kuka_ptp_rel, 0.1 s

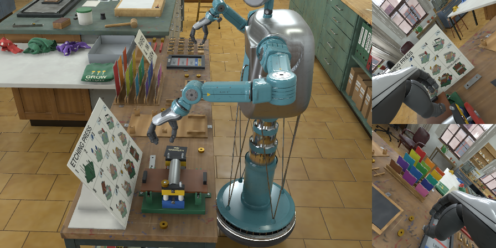R joints -11 54 43 136 65 -94 18, 345 -421 210, 0 0 -100, 100 0 0, 27, tips 14 26 124, 21 68 125, 4 68 125. L joints 13 93 -13 99 82 -49 16, 462 522 183, -1 1 -100, -100 -6 1, 38, tips 15 -20 124, 24 -73 125, 6 -74 126. Torso joints 351. Base. Camera 340 1636 949, 3 -85 -53, -100 -4 0

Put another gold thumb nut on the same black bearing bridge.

R: PTP_REL {A1 -0.02, A2 -0.04, A3 0.04, A4 -0.04, A5 0.01, A6 0.01, A7 -0.07}
R: GRIP(27.4)
L: PTP_REL {A1 3.09, A2 -4.98, A3 -0.97, A4 3.38, A5 -5.38, A6 -4.30, A7 2.82}
L: GRIP(38.1)
